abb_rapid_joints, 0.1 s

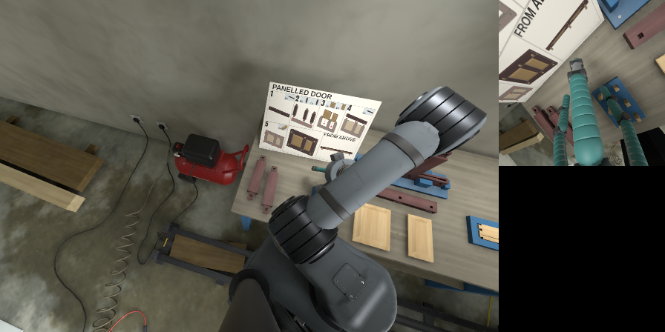R joints -77 96 55 137 -25 -40 3, 434 138 917, 37 21 -90, 37 -92 -6, 86. Torso joints 904. Base. Camera -12 203 1714, 33 23 -91, 57 -82 0
MoveAbsJ [-77.1,96.1,54.7,136.9,-25.0,-39.7,3.2], vmax, fine, tool0;
g_MoveTo 86.1;
Set_torso [903.9];
Set_base [0.0,0.0,0.0];

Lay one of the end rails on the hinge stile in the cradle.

MoveAbsJ [-84.2,88.0,53.4,135.4,-17.3,-27.9,5.4], vmax, fine, tool0;
Set_torso [907.6];
